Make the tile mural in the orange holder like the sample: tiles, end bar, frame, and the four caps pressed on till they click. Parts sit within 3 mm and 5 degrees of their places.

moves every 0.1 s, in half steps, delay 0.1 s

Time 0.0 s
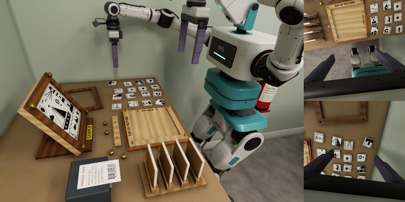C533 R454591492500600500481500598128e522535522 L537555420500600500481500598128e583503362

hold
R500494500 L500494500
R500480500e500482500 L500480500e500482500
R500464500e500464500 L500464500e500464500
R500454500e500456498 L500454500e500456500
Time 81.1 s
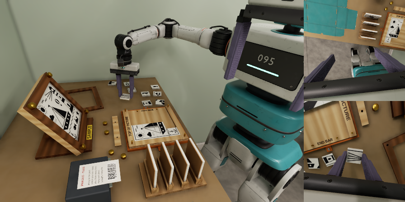C533 R474618443501600496403502525047e525545499 L552542327500600500451500587128e614488287

R536498404495530497500
R538502406497530497500
R537506408497530497500
R530514422497530497500
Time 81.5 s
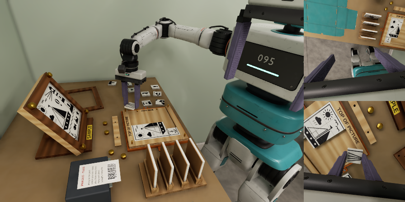C533 R482618422501600493412505546047e518543492 L552542327500600500451500587128e614488287

R522520441497536497500
R513514468497556495500e490496484
R504504491498576492500
R500500500500586492500
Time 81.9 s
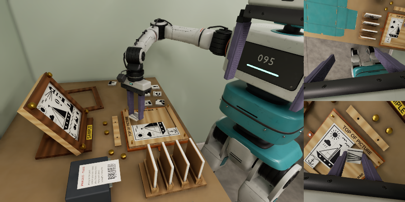C533 R487622409502600491430508571047e512543484 L552542327500600500451500587128e614489287

R499500502502582491500
R498500500501552496500
R500500500
hold
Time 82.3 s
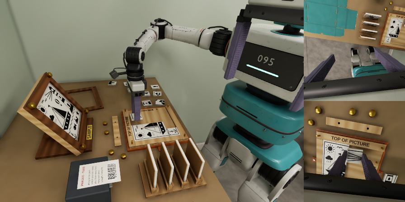C533 R487621409502600490478510597047e512543485 L552542327500600500451500587128e614489287

hold
R499516502501500498504
R499530502
R498530500
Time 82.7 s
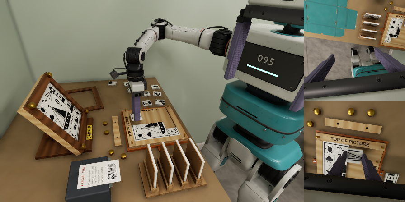C533 R487623409502600491479510597047e512543484 L552542327500600500451500587128e614489287

R500522500
R498514500
R496508499
hold
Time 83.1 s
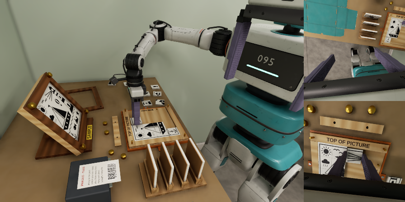C533 R487628409503600491479510597047e512545484 L552542327500600500451500587128e614489287

R498500500500500500510
R498500500500500500506
R500500500
hold
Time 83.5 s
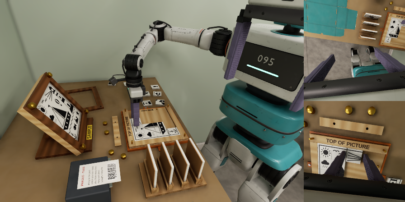C533 R486628409503600491479510597057e511545483 L552542327500600500451500587128e614489287

hold
hold
hold
R500500494
R499500490
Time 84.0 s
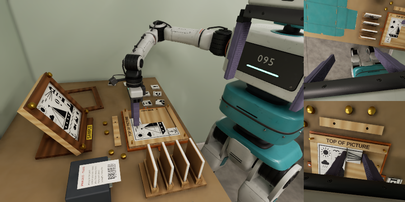C533 R486628409503600491479510597053e511545483 L552542327500600500451500587128e614489287

R500500492
hold
hold
R500484502
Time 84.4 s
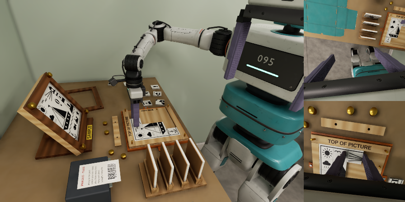C533 R486628408503600491479509597053e511545482 L552542327500600500451500587128e614489287

R500468508500502500506e506486509
R496464532502516500500e519484528
R492470558501528498500e531490542
R488482575503534497500
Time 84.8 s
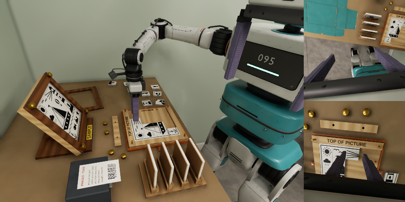C533 R486622412502600491487509599053e512543485 L552542327500600500451500587128e614488287

R486492584503536497500
R485498588503536497500
R486502590503536497500
R485502588504536499500
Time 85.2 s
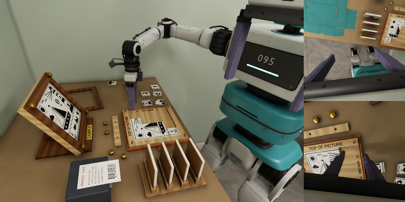C533 R483620431502600492514507599059e522544496 L552542327500600500451500587128e614488287

R485500588504534499500
R485500586504534499500
R485500586504536499500
R485500588504536499500
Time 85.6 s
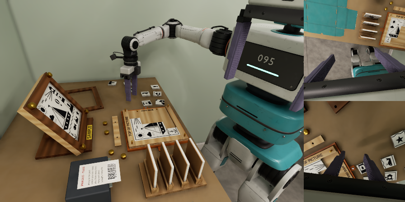C533 R479621450502600494540505592059e532545504 L552542327500600500451500587128e614488287

R485500588504536499500
R485500588504536499500
R485500588504534499500
R485500588504534499500
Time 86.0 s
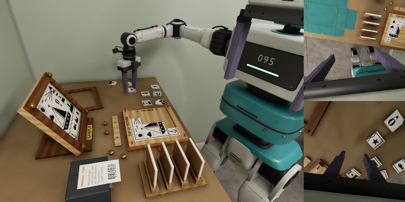C533 R476621470501600496563502577059e540546509 L552542327500600500451500587128e614488287

R485500588504536499500
R485500588504536499500e514508507 Le498500500
R485502586502534501500
R483504587502534501500
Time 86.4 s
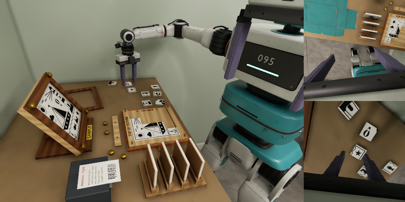C533 R473621489501600497582501558059e544547511 L552542327500600500451500587128e614488287

R486510584504536501500
R487516569504536501500
R490520552504532501500
R495514528502520501500
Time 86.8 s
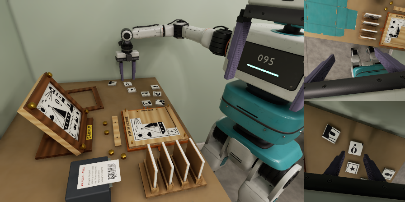C533 R470623506500600499594500534059e544547511 L552542327500600500451500587128e614489287

hold
hold
R500500500
R500502500
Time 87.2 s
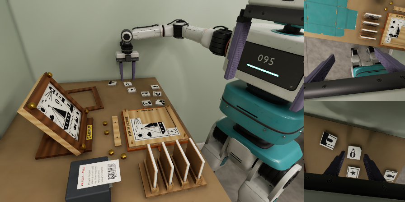C533 R469624508500600500596500528059e544547511 L552542327500600500451500587128e614489287

R500516500
R500528500
R500532500
R500526500
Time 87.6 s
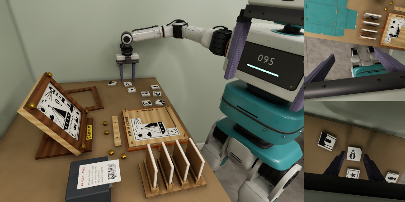C533 R469629508500600500596500528059e543547511 L552542327500600500451500587128e614489287

R500516500
R500510500
hold
hold
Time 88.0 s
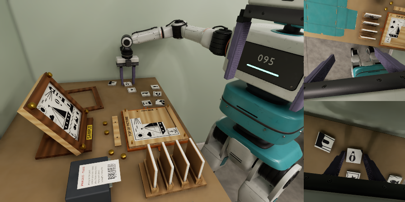C533 R469632508500600500596500528059e542547511 L552542327500600500451500587128e614489287

R500500500502502500460
R500500500502502500460
R500500498500500500460
R500498498500498500460
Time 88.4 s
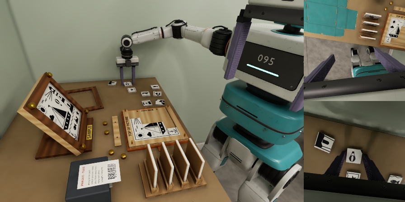C533 R469632508500600501596500528048e542547510 L552542327500600500451500587128e614489287

R500498500500500500490
R500500500500500500490
R500498500500500500490
R500484500
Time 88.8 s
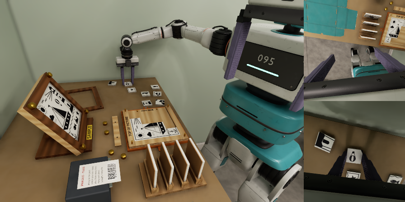C533 R469632508500600500596500528047e542547510 L552542327500600500451500587128e614489287

R501468496498498500500
R508458473498484499500
R516454449498470499500
R523454428498464499500
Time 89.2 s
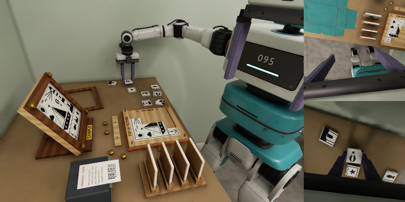C533 R470625504500600499593500536047e544547511 L552542327500600500451500587128e614489287

R526460417498464499500e513508503
R526476409498464499500
R527492404496464499500
R529500404496464499500
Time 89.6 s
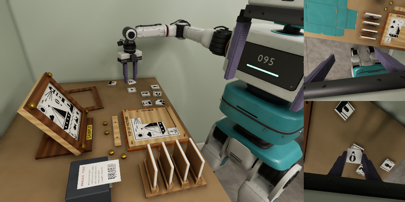C533 R476618485500600498580501560047e546547512 L552542327500600500451500587128e614489287

R529500404496464501500
R529500404496464501500
R529500404496464499500
R529500402496464499500
